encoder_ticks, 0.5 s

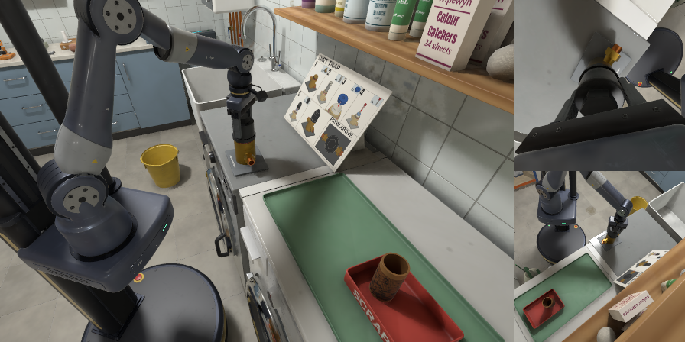R joints -60 38 75 0 68 67, 311 433 988, -1 0 -100, -13 -99 0, 71. Torso joints 504. Base. Camera 583 -299 1448, -23 73 -64, 96 27 -4
1369,2475,2896,2053,2820,2808,71,504,0,0,2048

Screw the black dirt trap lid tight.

1364,2479,2890,2043,2827,3583,62,504,0,0,2048
